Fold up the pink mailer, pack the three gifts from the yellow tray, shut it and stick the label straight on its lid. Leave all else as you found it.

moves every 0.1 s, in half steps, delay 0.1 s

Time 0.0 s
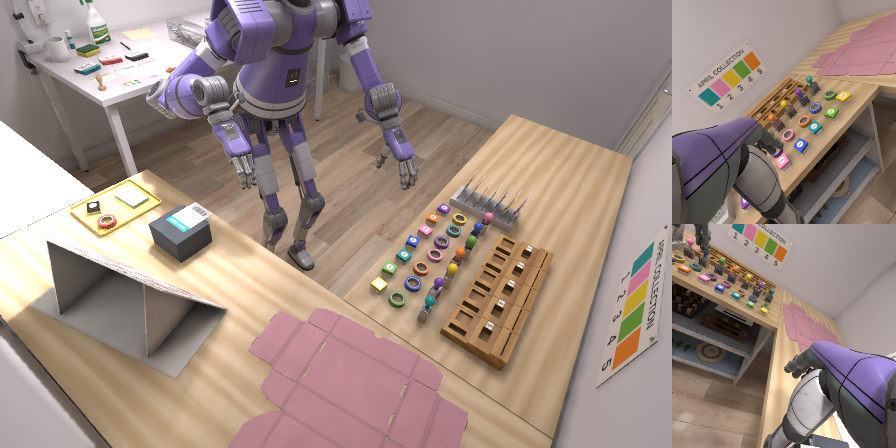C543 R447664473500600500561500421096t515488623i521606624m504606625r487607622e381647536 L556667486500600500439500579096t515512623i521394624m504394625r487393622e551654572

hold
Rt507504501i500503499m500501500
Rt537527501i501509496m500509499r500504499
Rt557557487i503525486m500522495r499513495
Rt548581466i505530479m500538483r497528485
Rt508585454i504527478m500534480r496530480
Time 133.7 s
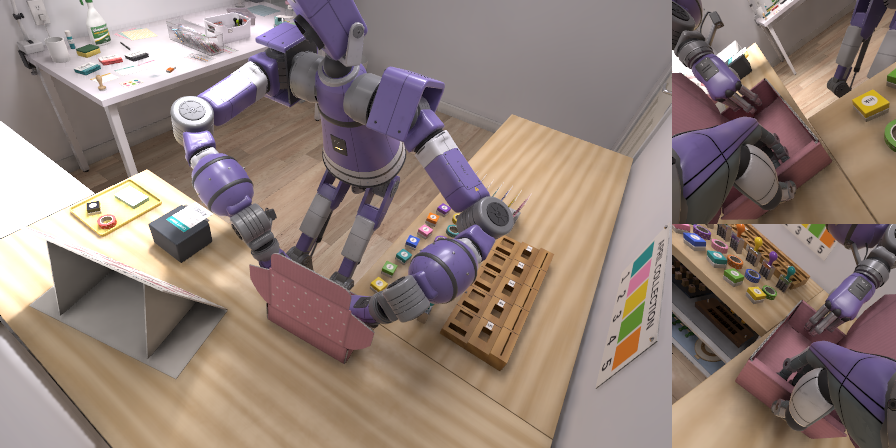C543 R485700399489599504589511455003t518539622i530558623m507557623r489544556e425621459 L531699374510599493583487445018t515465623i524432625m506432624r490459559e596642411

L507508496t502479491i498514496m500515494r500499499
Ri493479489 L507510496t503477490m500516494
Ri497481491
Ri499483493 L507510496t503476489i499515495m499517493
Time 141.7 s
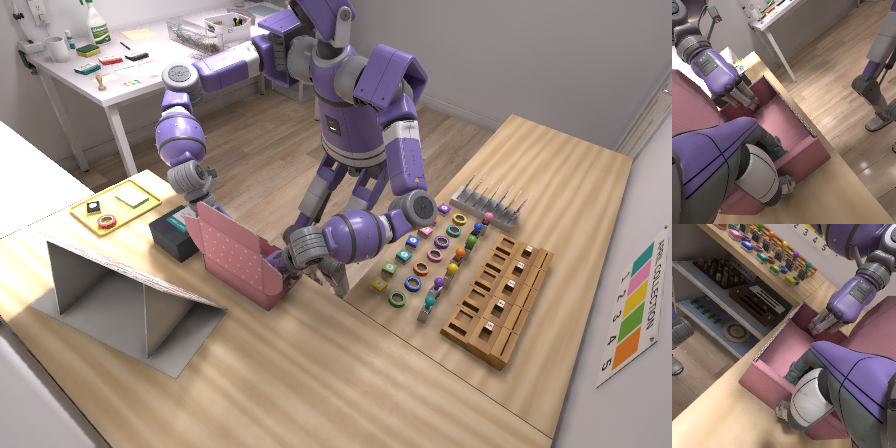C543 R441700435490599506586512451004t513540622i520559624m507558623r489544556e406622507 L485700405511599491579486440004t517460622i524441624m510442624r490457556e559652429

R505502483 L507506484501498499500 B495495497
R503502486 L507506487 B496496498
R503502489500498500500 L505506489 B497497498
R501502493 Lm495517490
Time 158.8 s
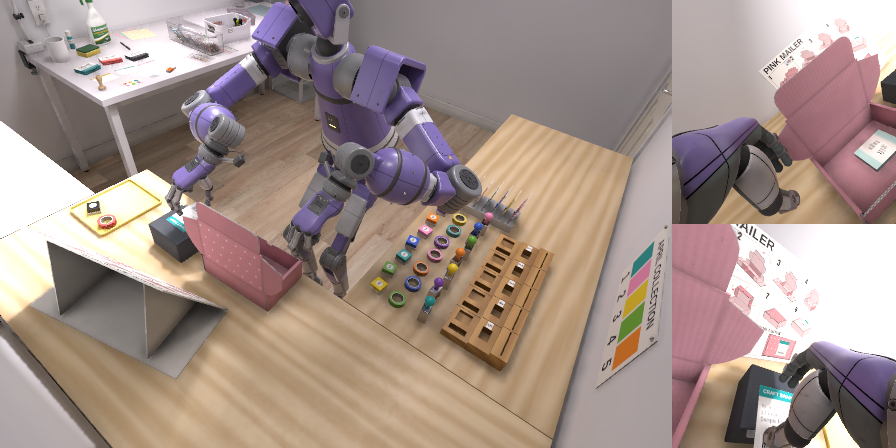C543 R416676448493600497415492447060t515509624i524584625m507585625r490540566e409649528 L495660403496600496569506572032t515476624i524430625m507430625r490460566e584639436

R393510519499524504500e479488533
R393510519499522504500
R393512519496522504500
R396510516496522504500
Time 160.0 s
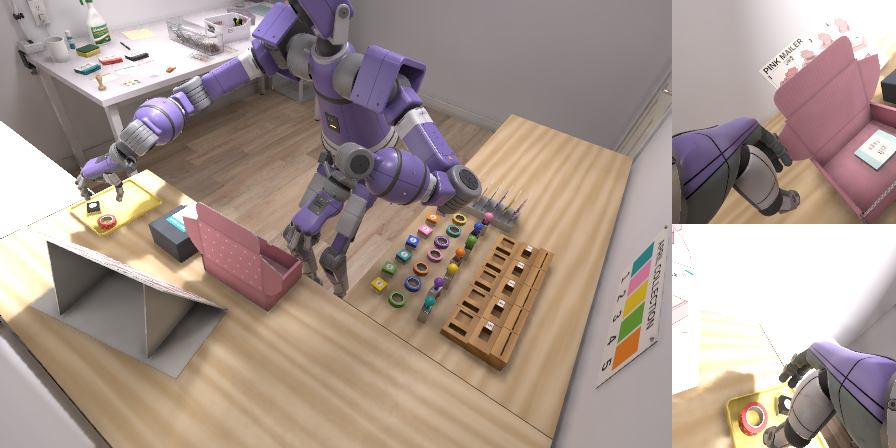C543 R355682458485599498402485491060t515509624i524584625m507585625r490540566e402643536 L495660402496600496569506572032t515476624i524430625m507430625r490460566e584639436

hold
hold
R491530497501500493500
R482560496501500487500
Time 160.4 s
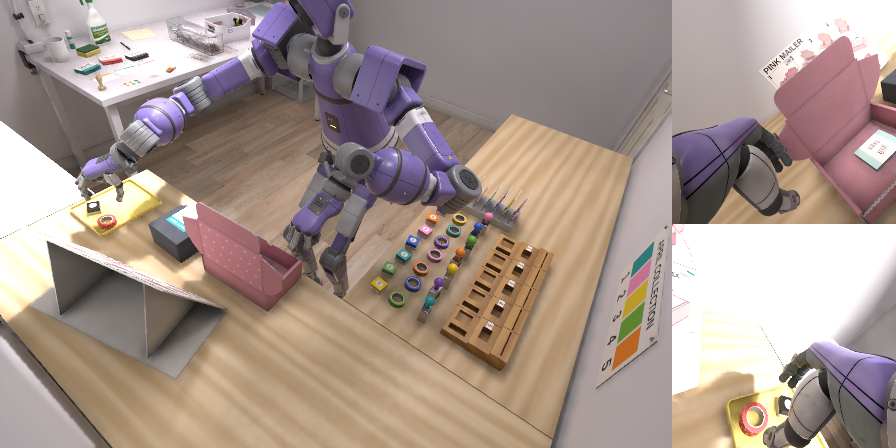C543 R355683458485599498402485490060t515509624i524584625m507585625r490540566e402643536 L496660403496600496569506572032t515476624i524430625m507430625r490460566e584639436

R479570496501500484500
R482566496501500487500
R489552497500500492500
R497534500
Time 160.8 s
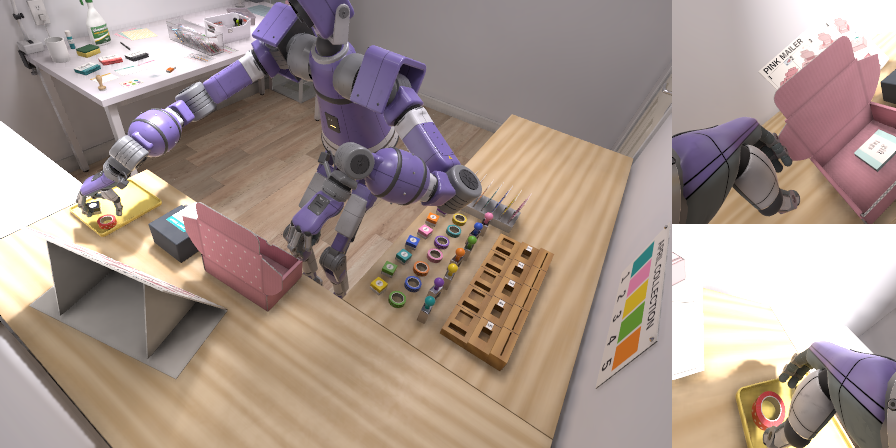C543 R351699457497600500401497490060t515509624i524584625m507585625r490540566e405645530 L495660402496600496569506572032t515476624i524430625m507430625r490460566e584639436

R500526500
R500526500
R500516500
R500504500
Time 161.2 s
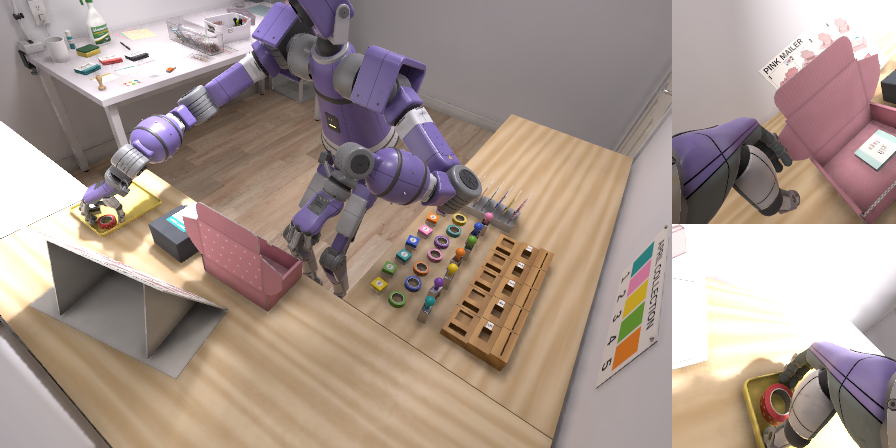C543 R351704457497600500401497490060t515509624i524584625m507585625r490540566e407647529 L495660402496600496569506572032t515476624i524430625m507430625r490460566e584639436

hold
Rt500506500i500494500m500494500
Rt500512500i500489500m500489500
Rt500512500i500489500m500488500
Rt500505500i500498500m500498500
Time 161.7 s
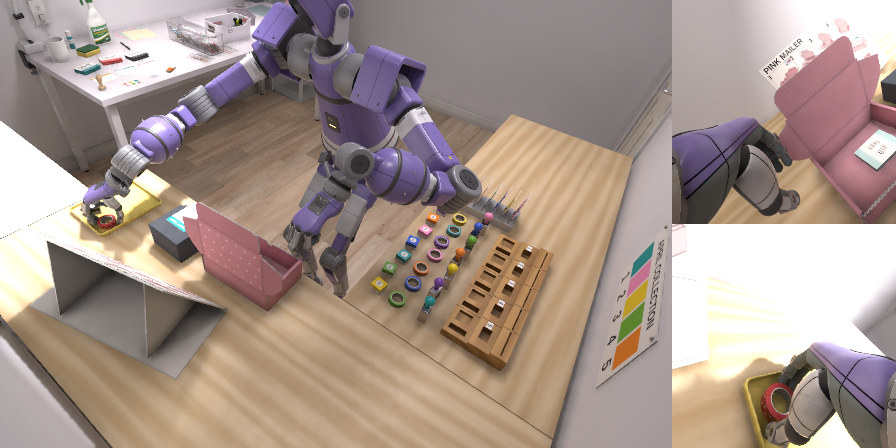C543 R351704457497600499401497490045t515516624i524576626m506577626r490540566e407647529 L496660402496600496569506572032t515476624i524430625m507430625r490460566e584639436

Rt501510498i499497499m500498498r500501498
Rt501517497i499494499m500495498r500500497
Ri499492499m500493498
Rt501516497i499489498m499491498r500500497
Rr500500497
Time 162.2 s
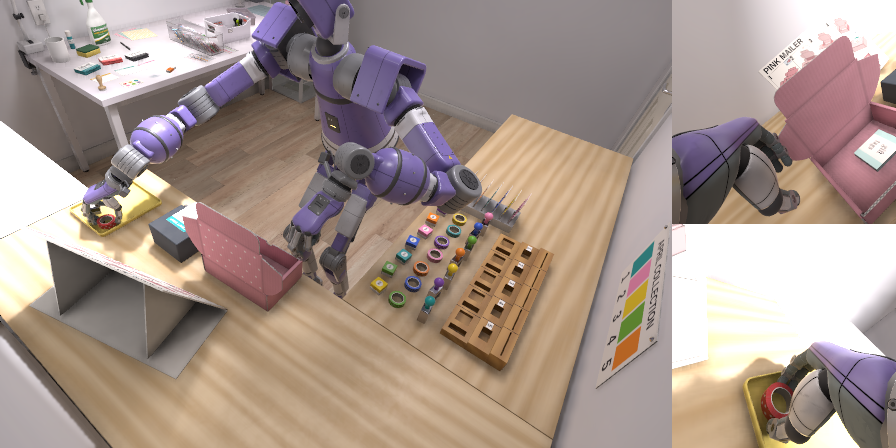C543 R351704457497600499401497490042t515519624i524577625m507576625r490540563e407647529 L496660402496600496569506572032t515476624i524430625m507430625r490460566e584639436

Rm500491498
Rt501517497r500501497
R500488500
R500466500
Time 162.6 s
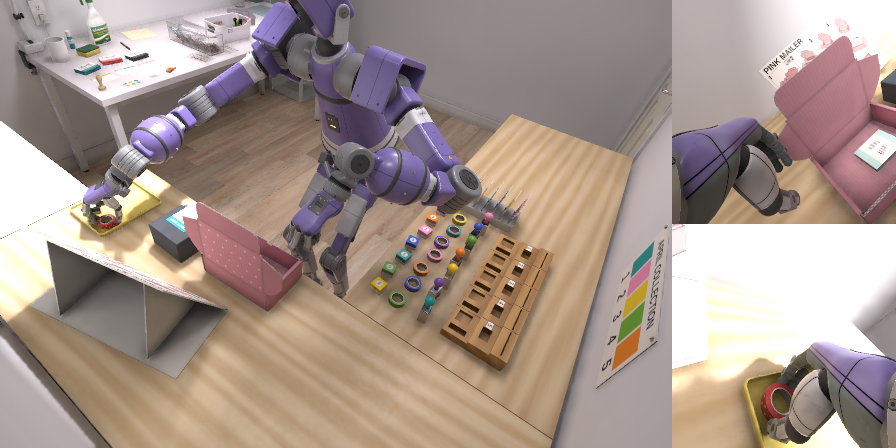C543 R351704457497600499401497490042t515519624i524576625m506575625r490540560e407647529 L496660402496600496569506572032t515476624i524430625m507430625r490460566e584639436

R500438500500494500500i499491499m500492498r500501498e479476516
R503412500500484500500e471468527
R521408495500476500500e474472530
R548420488500474500500r500501499
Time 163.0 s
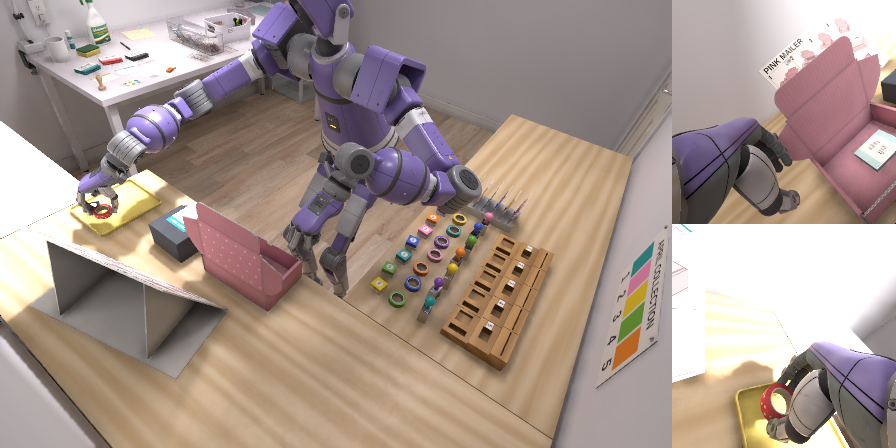C543 R351691457496600499401496485042t515518624i524576625m506575625r490542557e403643533 L495660402496600496569506572032t515476624i524430625m507430625r490460566e584639436

R572442483500476500500
R590464478500476500500
R599482475500476500500
R603492474500474500500e506510497
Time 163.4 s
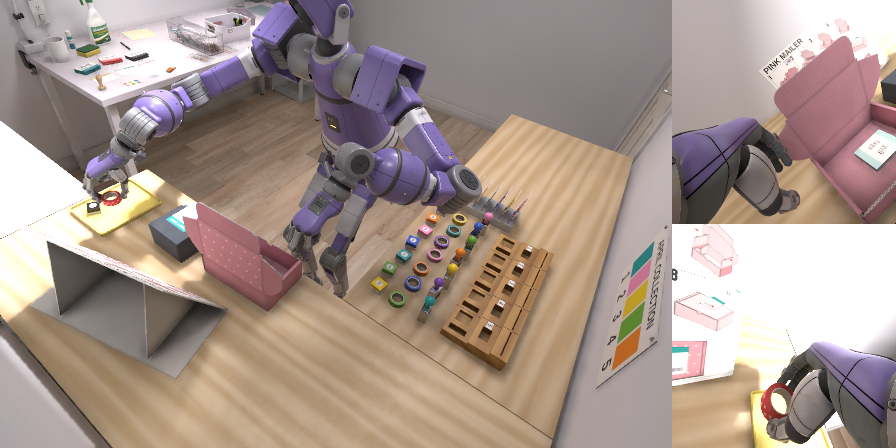C543 R368677453496600498407495464042t515518624i524576625m506575625r490543556e401642538 L496660402496600496569505572032t515476624i524430625m507430625r490460566e584639436

R603496474500474500500e505508491
R603498474501476499500
R601502475501476499500
R603502474500474500500
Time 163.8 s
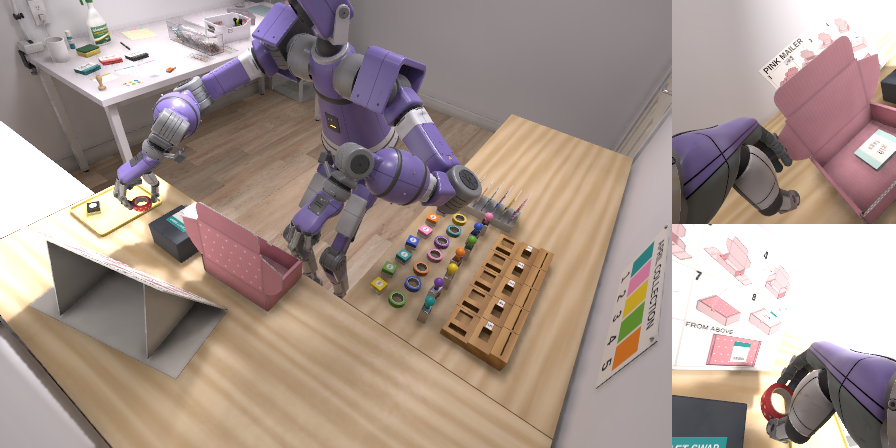C543 R388676448496600497414495450042t515518624i524576625m506575625r490543556e402644536 L496660403496600496569505572032t515476624i524430625m507430625r490460566e584639436

R600502471500474500500
R600502468500476500500e518508467
R600502468499476499500
R597502468499476499500
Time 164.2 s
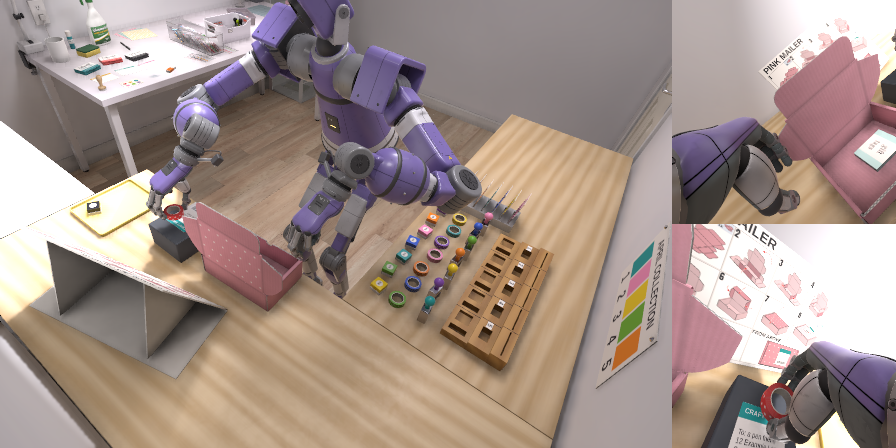C543 R410677442496600496425494434042t515518624i524576625m506575625r490543556e406647530 L496660403496600496569506572032t515476624i524430625m507430625r490460566e584639436

R597504466500474500500 L500500500
R598502461500474500500
R597502460500476500500e533502448
R594502457500476500500e536498448
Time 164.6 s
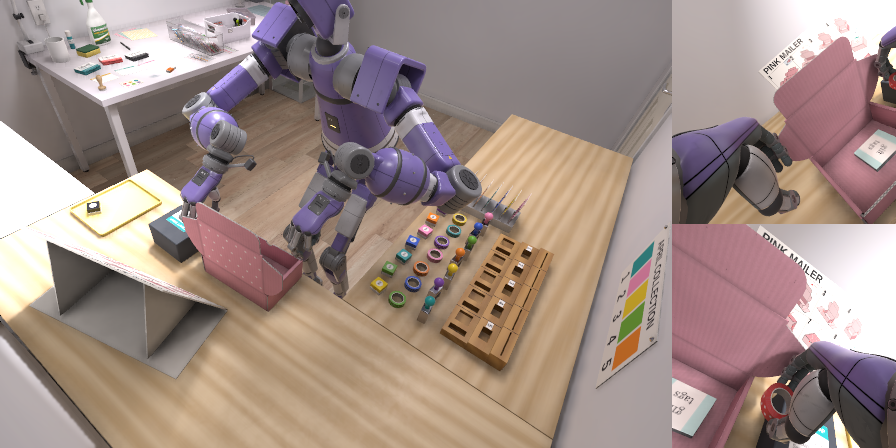C543 R432677434496600495439494421042t515518624i524576625m506575625r490543556e413649521 L496660402496600496569505572032t515476624i524430625m507430625r490460566e584639436

R592502453499474499500e541498448
R590502450499476499500e544496448
R590506450500476500500e547496448
R590510450499476501500e550494451
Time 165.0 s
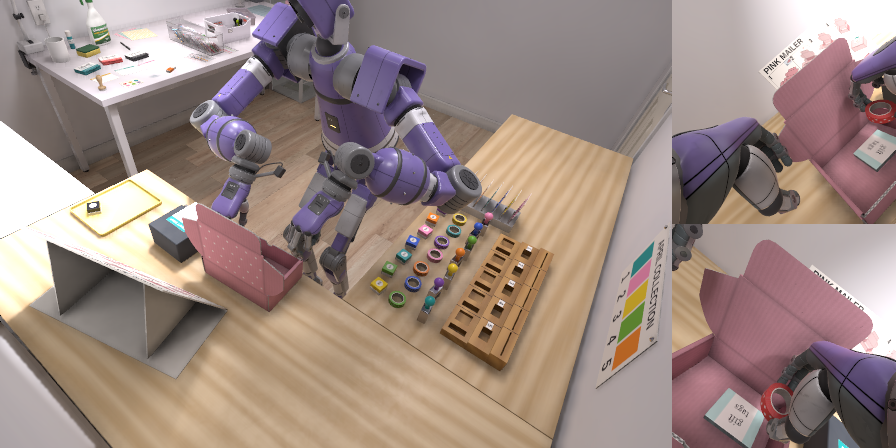C543 R452678424498600495455494411042t515518624i524576625m506575625r490543556e422649509 L496660402496600496569505572032t515476624i524430625m507430625r490460566e584639436

R580522452497476500500
R561544459499474499500
R541548475500480500500
R517526488
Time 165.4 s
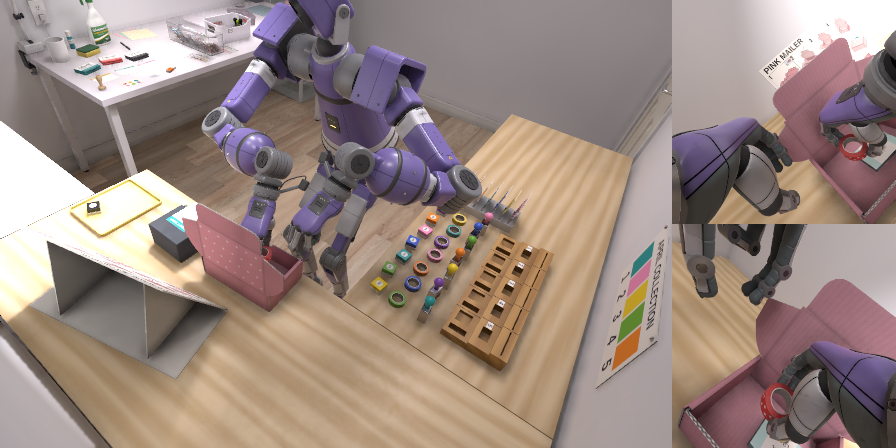C543 R470683414498600494473494404042t515518624i524576625m506575625r490543556e432649500 L496660402496600496569506572032t515476624i524430625m507430625r490460566e584639436

hold
R499500501499500499500
hold
hold
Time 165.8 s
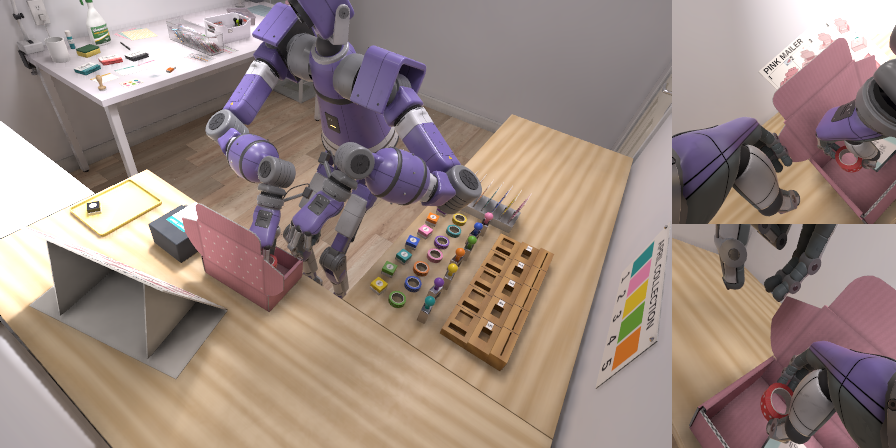C543 R472686412498600494476493403042t515518624i524576625m506575625r490543556e434649500 L496660402496600496569506572032t515476624i524430625m507430625r490460566e584639436

R497528497500498500500
R497556494
R497566494500496500500
R499564496499496499500
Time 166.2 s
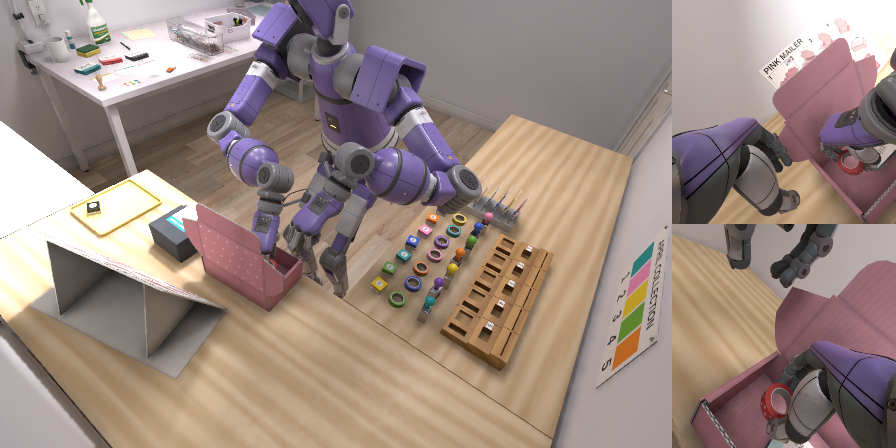C543 R472692412498600494477493403042t515518624i524576625m506575625r490543556e435652501 L496660402496600496569506572032t515476624i524430625m507430625r490460566e584639436

R499544499
R500522500e501502501
R500514500
R500514500t501513498i499493499m500495499
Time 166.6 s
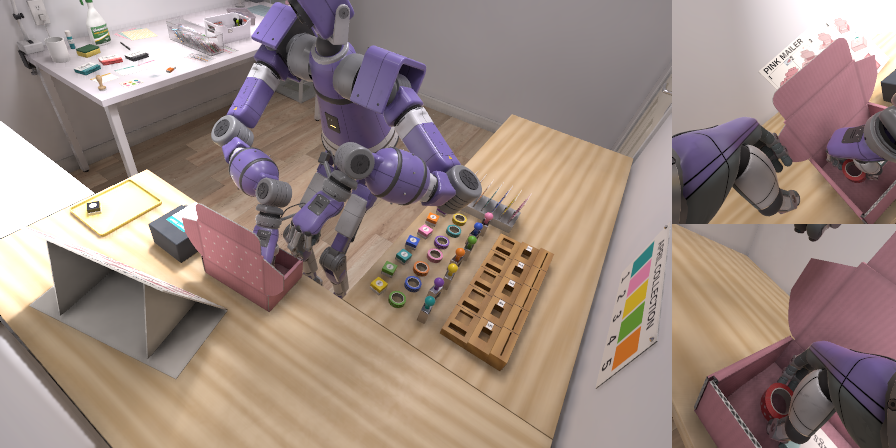C543 R471702411499600493479493403042t515518624i524576625m506575625r490543556e436655503 L496660402496600496569506572032t515476624i524430625m507430625r490460566e584639436

Rt500504500i500498500m500498500
Rt500499500i500501500m500501500
Rt500499500i500501500m500501500
Rt500498500i500502500m500502500
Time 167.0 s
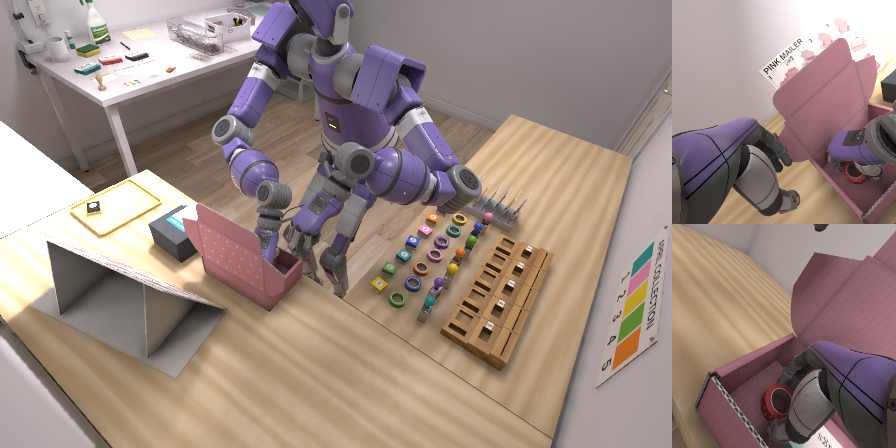C543 R472704411499600493479493403044t515517624i524577626m506576625r490543556e437655503 L496660402496600496569506572032t515476624i524430625m507430625r490460566e584639436

Rt500498500i500502500m500502500
Rt500496500i500503500m500503500
Rt501496500
Rt501495500i500501500
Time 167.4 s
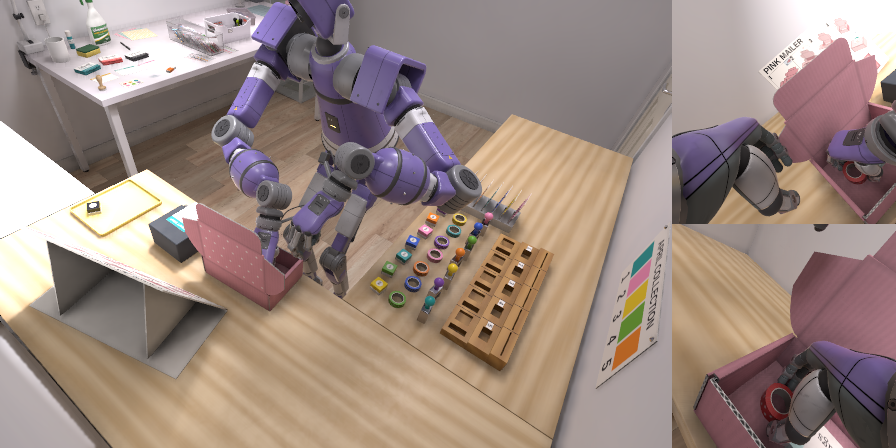C543 R471704411499600493479493403049t514516624i524580626m506579625r490543556e437655503 L496660402496600496569506572032t515476624i524430625m507430625r490460566e584639436

R500502500
hold
Rt500497500
Rt500497500
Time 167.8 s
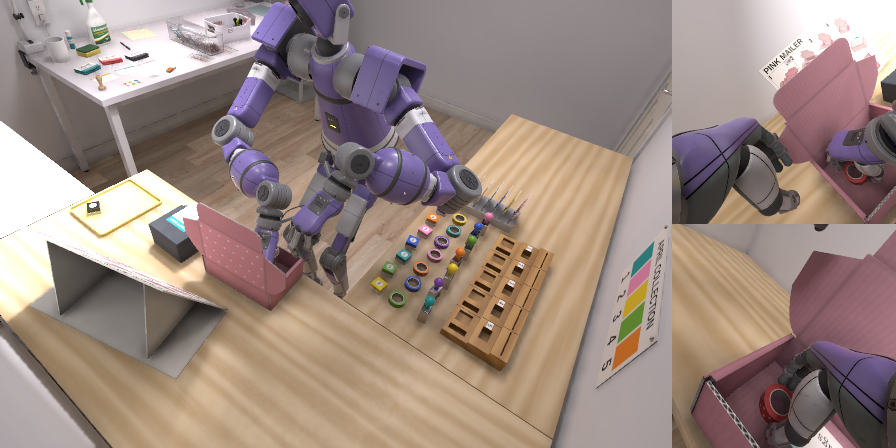C543 R471704411499600493479493403052t515513624i524580626m506579625r490543556e437655503 L496660402496600496569506572032t515476624i524430625m507430625r490460566e584639436

Rm500500499
hold
R500498500
R501478501
R501456501
R500444503t500501501m500500501r500499504
R499440504t500503501i500499500r500497510
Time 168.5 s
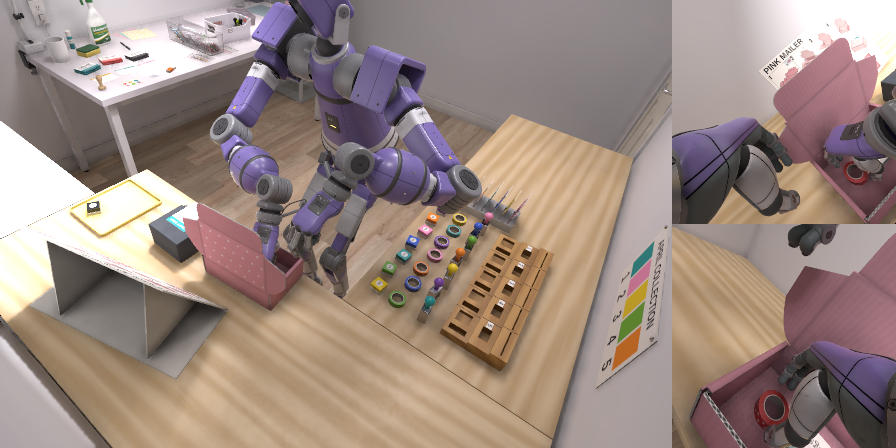C543 R472697412499600493479493403054t515511624i524580626m506580624r490543556e436654503 L496660402496600496569506572032t515476624i524430625m507430625r490460566e584639436

R495424509500508503500t500506500i500498500m500499500e484472488
R486408517500516503500t500502500i500499500e480468486
R458424532499518501500e465478508
R429452545500518500500t500499500e450490532
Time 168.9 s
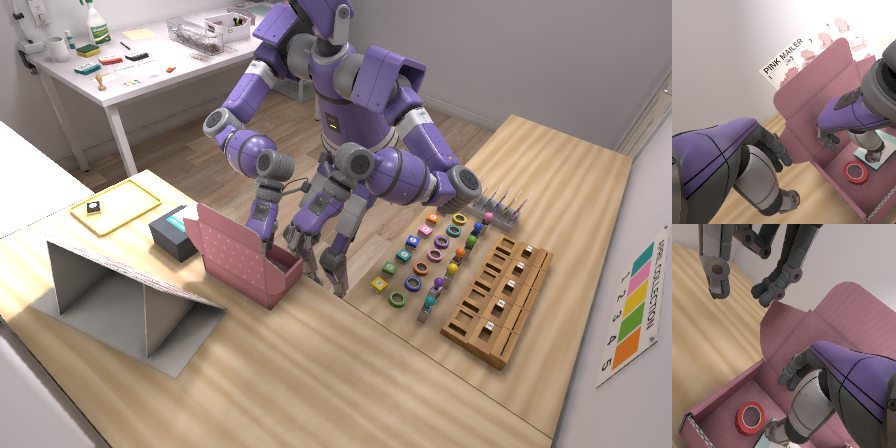C543 R469680414497600492472492404049t515515625i524579626m506579625r490540566e432649500 L496660402496600497569505572032t515476624i524430625m507430625r490460566e584639436

R410474550500520500500e443498548
R406488554499520501500e442502555
R408496553499520501500
R403498551499520501500
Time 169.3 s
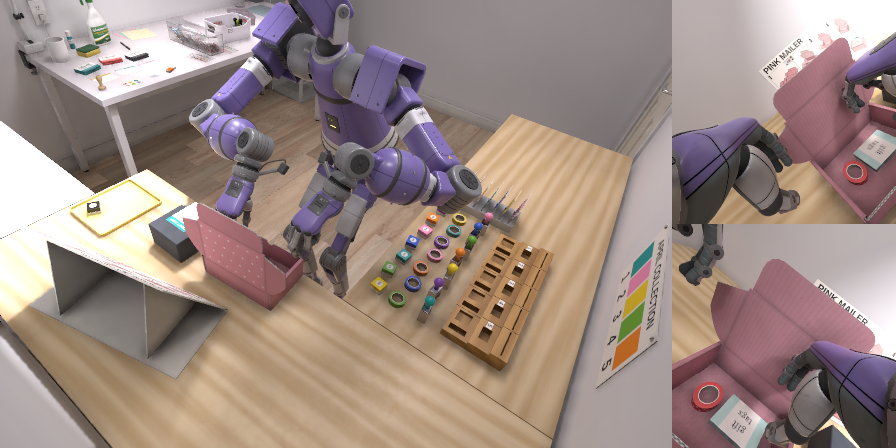C543 R447675427495600491456490411050t515514625i524579626m506579625r490540566e417648513 L496660402496600497569505572032t515476624i524430625m507430625r490460566e584639436

R403500549500518500500
R402502547501518501500e456494563
R400504546500520503500e460490562
R402504544499520501500e466490561
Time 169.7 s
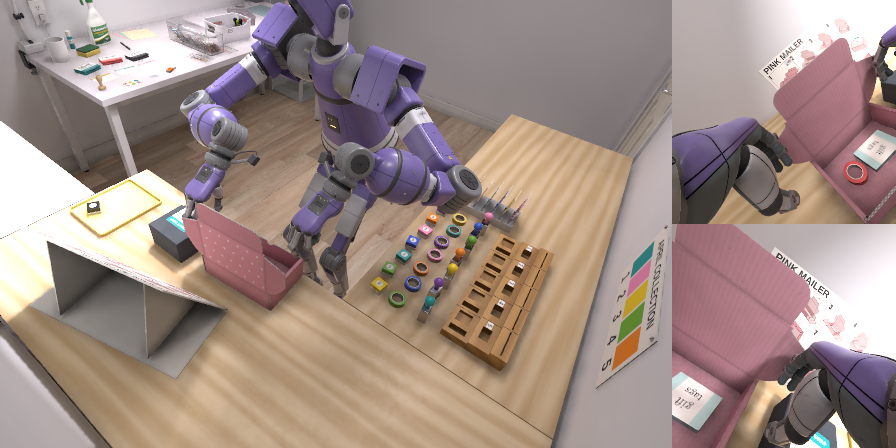C543 R428675436494599492446489417050t515514625i524579626m506579625r490540566e410648524 L495660402496600496569506572032t515476624i524430625m507430625r490460566e584639436

R402506544499518501500e471492561
R400508543499518501500e474490558
R402508539499520501500e478488554
R400508540499520501500
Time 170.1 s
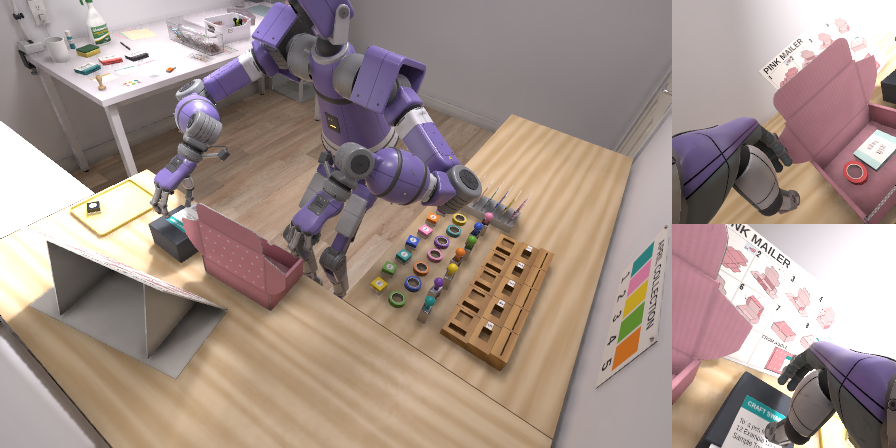C543 R404677447491599491433488427050t515514625i524579626m506579625r490540566e402645541 L496660402496600496569506572032t515476624i524430625m507430625r490460566e584639436

R400508540499518501500
R400510540499518501500
R400510537499520501500
R399510539499520501500e489484531
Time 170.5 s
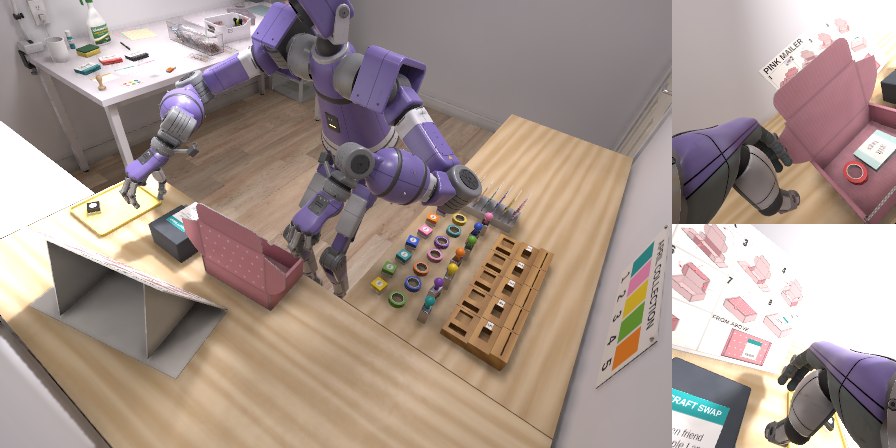C543 R384678454490599492424487436050t515514625i524579626m506579625r490540566e400644548 L496660402496600496569506572032t515476624i524430625m507430625r490460566e584639436

R400508537499518501500e489482526
R399508539499518501500e492486523
R399508539499520501500e495490514
R398510540500520503500e496492510
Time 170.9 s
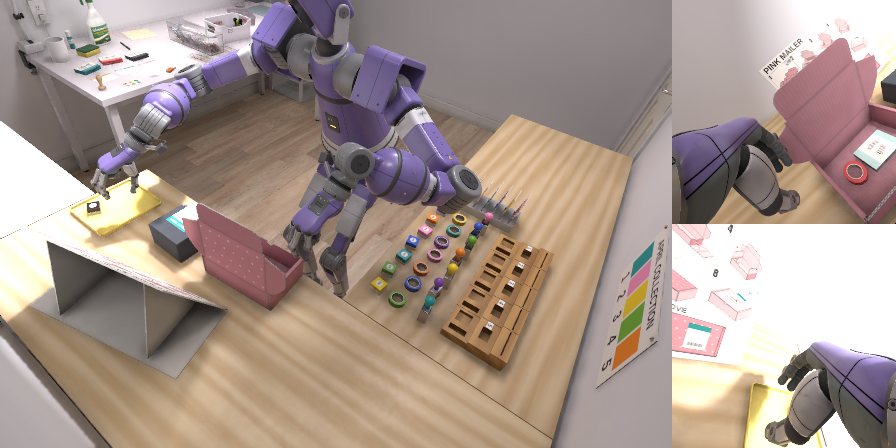C543 R362680463488599492416486448050t515514625i524579626m506579625r490540566e398640554 L496660402496600496569506572032t515476624i524430625m507430625r490460566e584639436

R399510539500520503500e497492503
R404508536497518503500e497492497
R442504522497510503500
R483502506
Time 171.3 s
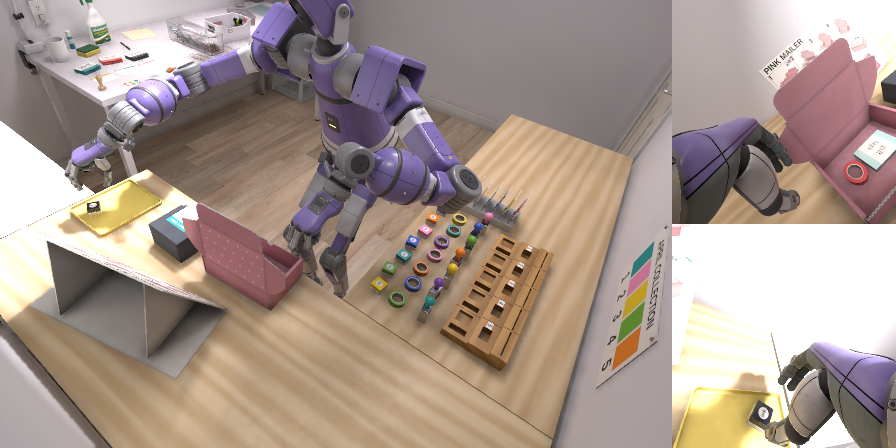C543 R341682471486599493410485460050t515514625i524579626m506579625r490540566e397638555 L495660402496600496569506572032t515476624i524430625m507430625r490460566e584639436

hold
R501500499500500500500
hold
R500504500501500499500
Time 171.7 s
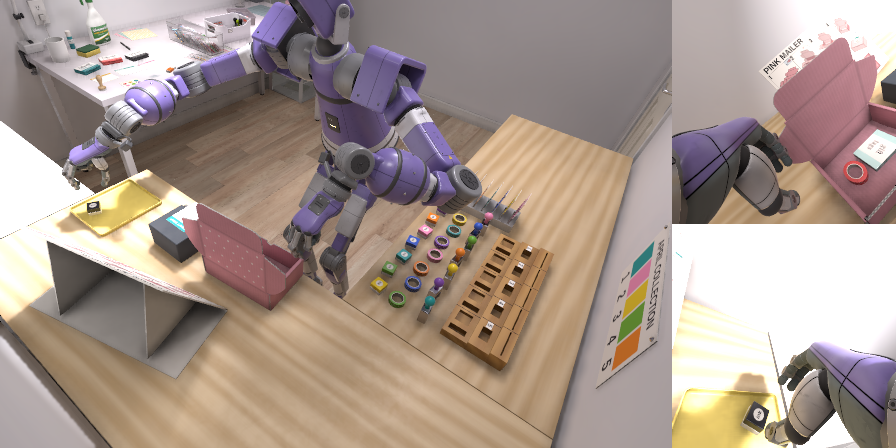C543 R340683471486599493410484460050t515514625i524579626m506579625r490540566e397638555 L496660402496600496569505572032t515476624i524430625m507430625r490460566e584639436

R494526494504502493500
R484552490507502487500
R480566489508500483500
R481562490507500484500
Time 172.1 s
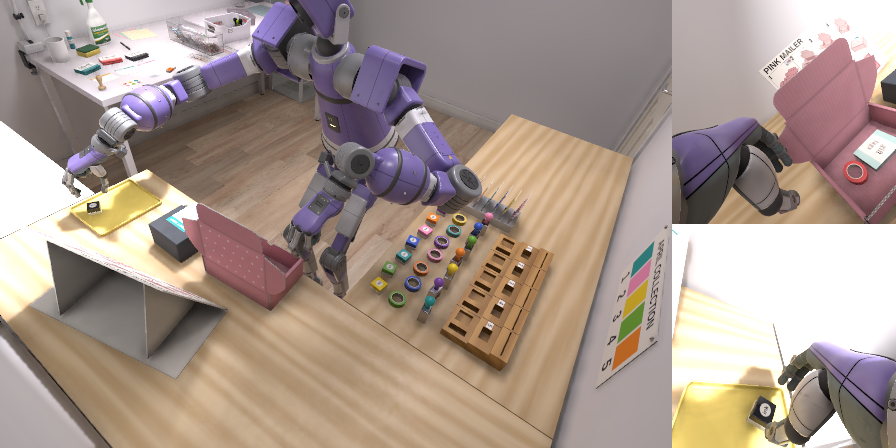C543 R338692470495600498408494460050t515514625i524579626m506579625r490540566e398640548 L496660402496600496569506572032t515476624i524430625m507430625r490460566e584639436

R489548495
R496534499501500499500
R500528503
R501526501
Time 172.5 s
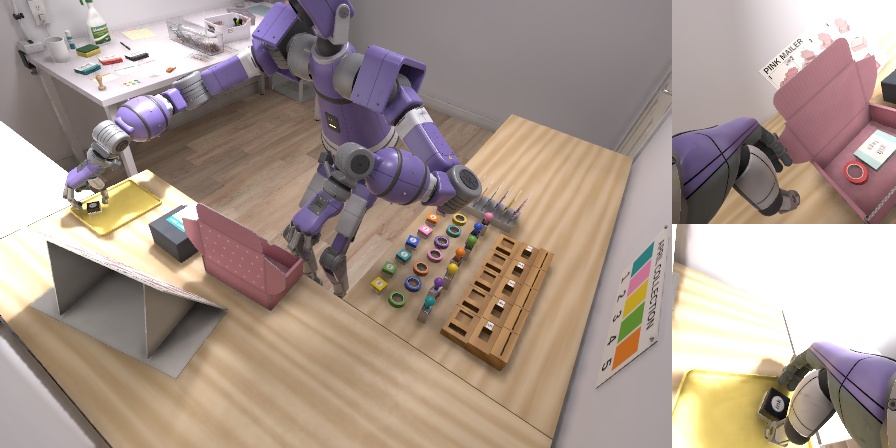C543 R337701469499600500408499460050t515514625i524579626m506579625r490540566e400642542 L496660402496600496569506572032t515476624i524430625m507430625r490460566e584639436

R500514500
hold
R500500500
Rt500506500i500494500m500495501
Rt500511500i500488500m500490501
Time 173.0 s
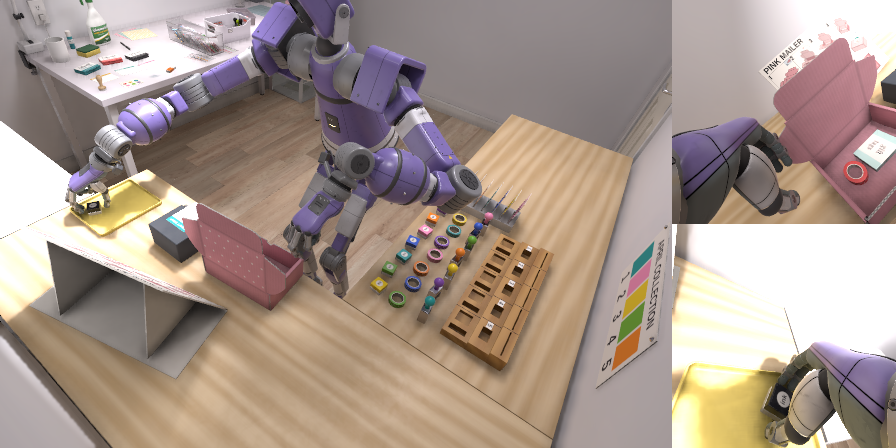C543 R337703469498600500408498460049t515515625i524579626m506579625r490540566e400643542 L496660402496600496569506572032t515476624i524430625m507430625r490460566e584639436

Rt500512500i500487500m500488500
Rt500501499i500498499m500499499
Rt500506499i499497499m500498499r500500499
Rt501514496i499495498m500495498r500500497
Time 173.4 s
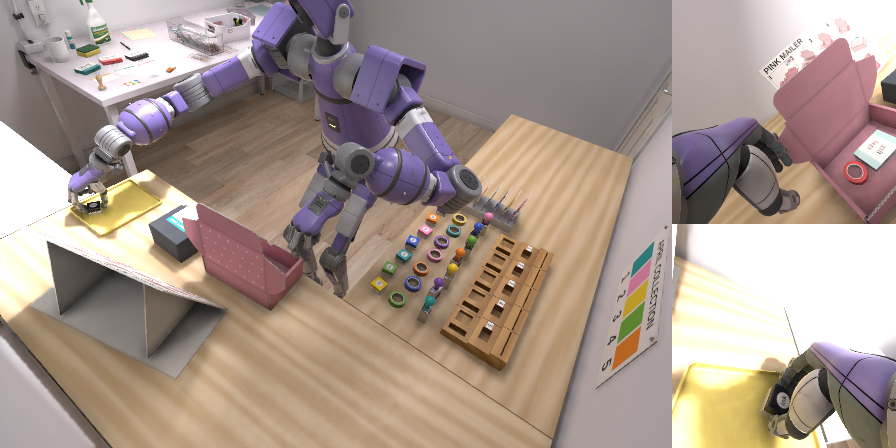C543 R337703469498600500408498460033t515522624i524569625m506571625r490540566e400643542 L496660402496600496569506572032t515476624i524430625m507430625r490460566e584639436

Rt502517496i499492498m499492498
Ri499492498r500500497
Ri499491498m500491497r500500497
Rt501515496
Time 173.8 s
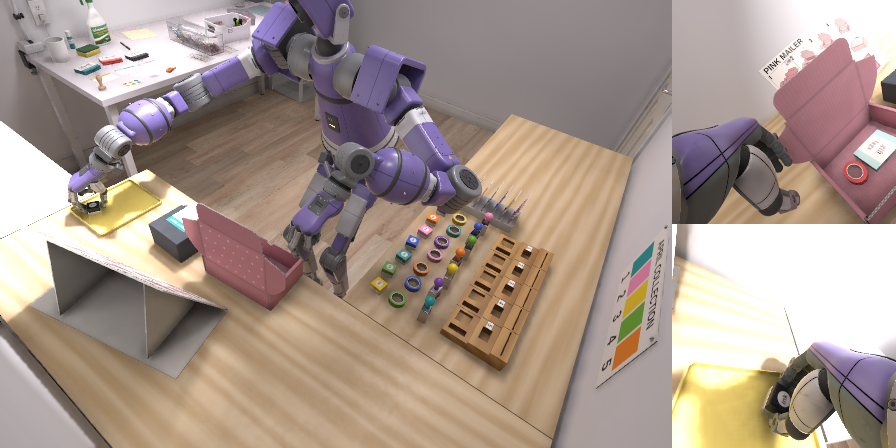C543 R337703469498600500408498460029t515525624i524569625m506569625r490540562e400643542 L496660402496600496569506572032t515476624i524430625m507430625r490460566e584639436

Rr500501497
Rm499493498r500501497
hold
R500488500r500501498
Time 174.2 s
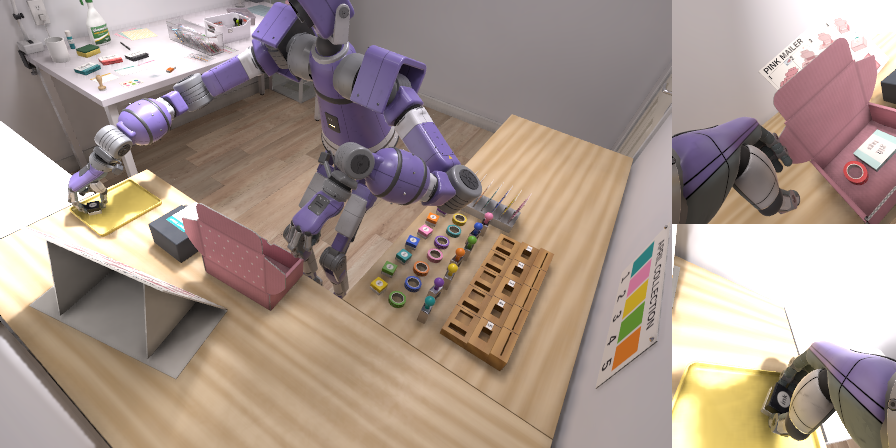C543 R337703469498600500408498460029t515525624i524569625m506569625r490541558e400643542 L496660402496600496569506572032t515476624i524430625m507430625r490460566e584639436

R500466500
R500436500500496500500
R503412497500488500500r500501499e478464523
R521410493500484500500
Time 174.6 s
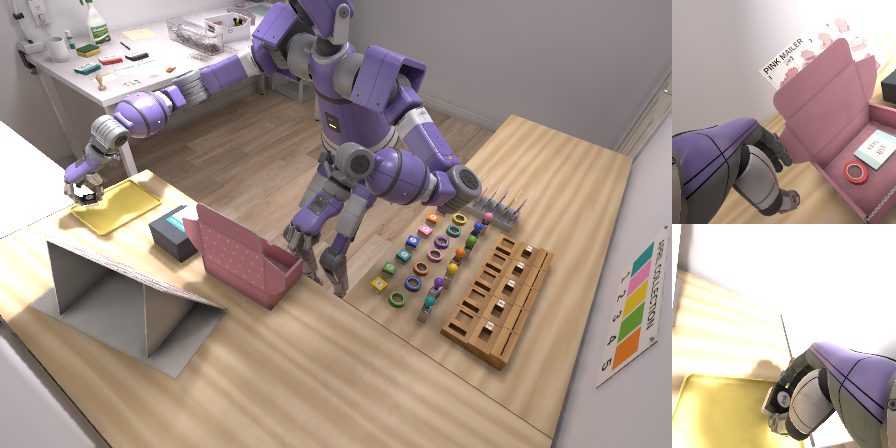C543 R337693469498600499409498458029t515525624i524569625m506569625r490542557e399641544 L495660402496600496569506572032t515476624i524430625m507430625r490460566e584639436

R551424488501482499500
R575442480499480499500
R591464474499480499500
R597484474501482499500
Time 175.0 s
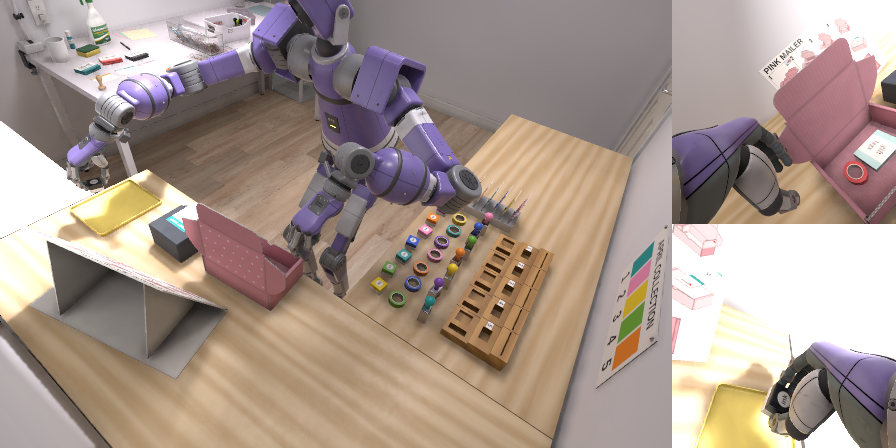C543 R352677465498600499417497444029t515525624i524569625m506569625r490543556e396636551 L496660402496600496569506572032t515476624i524430625m507430625r490460566e584639436

R600492471501480499500
R601498473500480497500e503506500
R601500473499480499500e504506496
R601500473500480500500
